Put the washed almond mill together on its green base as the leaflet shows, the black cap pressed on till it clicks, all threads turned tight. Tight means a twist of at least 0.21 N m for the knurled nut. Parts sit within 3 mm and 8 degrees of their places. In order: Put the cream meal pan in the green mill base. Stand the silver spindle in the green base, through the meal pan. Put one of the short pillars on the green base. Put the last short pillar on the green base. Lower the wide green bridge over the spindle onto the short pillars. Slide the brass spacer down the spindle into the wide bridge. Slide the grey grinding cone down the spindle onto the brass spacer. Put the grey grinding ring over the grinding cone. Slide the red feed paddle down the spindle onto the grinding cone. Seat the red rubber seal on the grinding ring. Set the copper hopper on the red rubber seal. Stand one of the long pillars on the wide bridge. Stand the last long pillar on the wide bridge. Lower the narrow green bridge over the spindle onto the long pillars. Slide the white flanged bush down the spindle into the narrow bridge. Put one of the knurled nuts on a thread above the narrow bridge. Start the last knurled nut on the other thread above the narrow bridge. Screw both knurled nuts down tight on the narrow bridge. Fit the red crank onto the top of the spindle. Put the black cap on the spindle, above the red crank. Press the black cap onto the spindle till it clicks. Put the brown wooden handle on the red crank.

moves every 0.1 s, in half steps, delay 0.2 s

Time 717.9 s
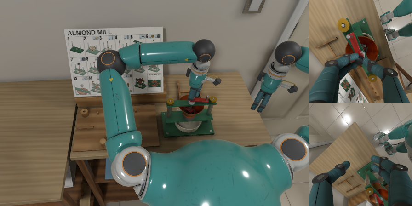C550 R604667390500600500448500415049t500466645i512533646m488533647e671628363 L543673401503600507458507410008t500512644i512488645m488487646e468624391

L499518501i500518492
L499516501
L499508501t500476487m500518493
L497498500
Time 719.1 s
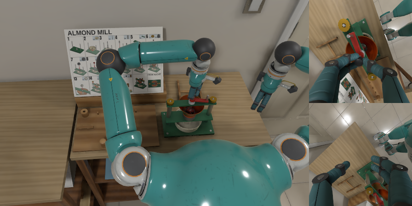C550 R604667390500600500448500415049t500466645i512533646m488533647e671628363 L543671401502600507458507410006t500511644i512489645m488488646e468622390

L500484500
hold
L500496500
hold
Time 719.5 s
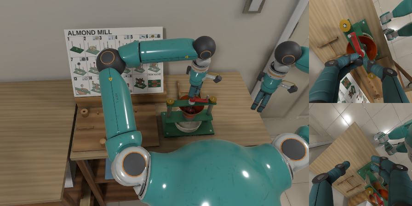C550 R604667390500600500448500415049t500466645i512533646m488533647e671628363 L543669401503600507458507410006t500511644i512489645m488488646e468622390

hold
L500506500
L500514500
L500518500
L500520500
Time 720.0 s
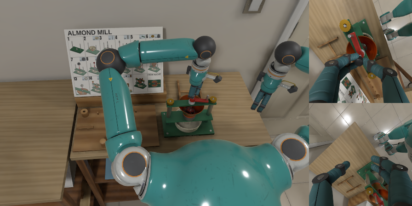C550 R604667390500600500448500415049t500466645i512533646m488533647e671628363 L543670401502600507458507410006t500511644i512489645m488488646e468622390

L500520500
L500520500
L501518501
L500522500
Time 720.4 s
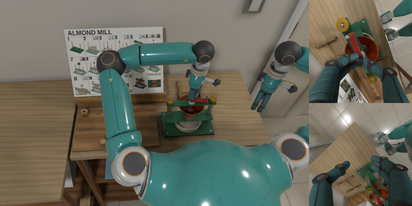C550 R604667390500600500448500415049t500466645i512533646m488533647e671628363 L543674401503600507458507410006t500511644i512489645m488488646e468624391

hold
Lm500518493
L499510501
L497498500
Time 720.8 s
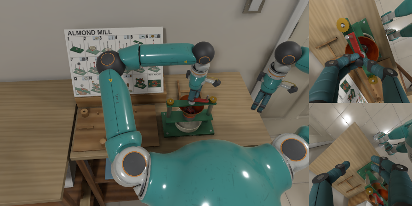C550 R604667390500600500448500415049t500466645i512533646m488533647e671628363 L543674401503600508458508410006t500512644i512489645m488489644e467624391

L500488500
L500480500
hold
L500494500
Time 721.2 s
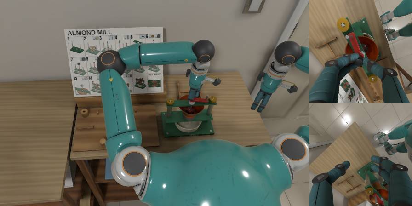C550 R604667390500600500448500415049t500466645i512533646m488533647e671628363 L543673401502600507458507410006t500512644i512489645m488488646e468624391

Lm500519491
hold
hold
L499492499
L499484499
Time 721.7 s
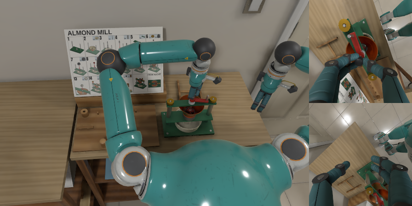C550 R604667390500600500448500415049t500466645i512533646m488533647e671628363 L543671401502600507458507410006t500512644i512489645m488488646e468623391

L500488500
hold
hold
L500506500
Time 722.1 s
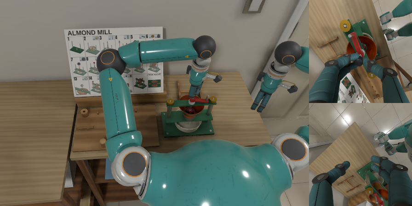C550 R604667390500600500448500415049t500466645i512533646m488533647e671628363 L543669401502600507458507410006t500512644i512489645m488488646e468622390

L500514500m500520490
L500520500e497502500
L500520500
L500520500
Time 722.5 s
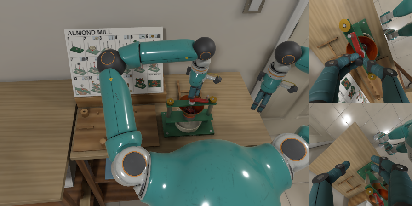C550 R604667390500600500448500415049t500466645i512533646m488533647e671628363 L543671401503600507458507410006t500512644i512489645m488488646e468623390

L500520500
L500520500
L499524501
L499526501i500518492m500518492
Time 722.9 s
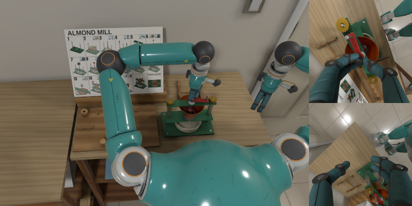C550 R604667390500600500448500415049t500466645i512533646m488533647e671628363 L543674401503600507458508410006t500512644i512489645m488488645e468624391

L497524500
L497518500
L497510500
L499500501
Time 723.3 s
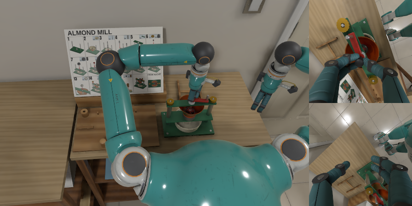C550 R604667390500600500448500415049t500466645i512533646m488533647e671628363 L543674401503600508458509410006t500512644i512489644m488489644e467624391

L500492500
L500486500
L500482500
hold
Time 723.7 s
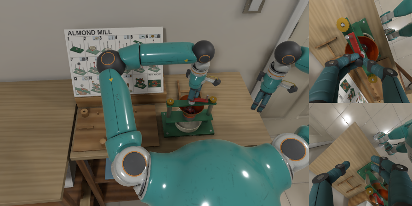C550 R604667390500600500448500415049t500466645i512533646m488533647e671628363 L543673401503600507458507410007t500512644i512489645m488488645e468624391

L500496500
hold
hold
L500492500
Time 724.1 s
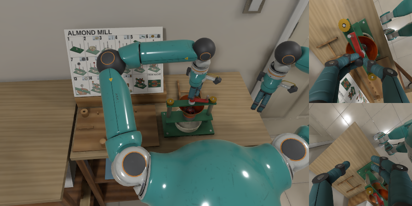C550 R604667390500600500448500415049t500466645i512533646m488533647e671628363 L543671401503600507458507410007t500512644i512489645m488487645e468623390

L500484500
hold
L500496500
Li500519491m500520491
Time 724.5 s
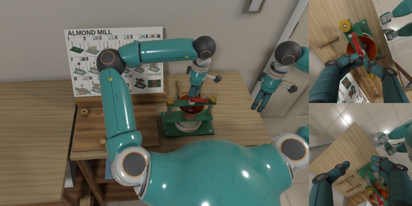C550 R604667390500600500448500415049t500466645i512533646m488533647e671628363 L543669401503600507458507410007t500512644i512489645m488488645e468622390

hold
L500502500
L501510499500500503500
L503518497
L501522499500500503500
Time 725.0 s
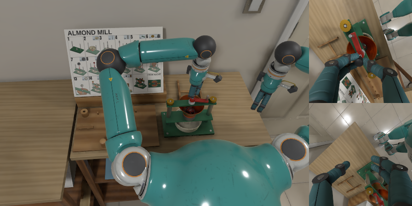C550 R604667390500600500448500415049t500466645i512533646m488533647e671628363 L543669401502600507458507410007t500512644i512489645m488488645e468622390

L500520500
L500512500
hold
hold
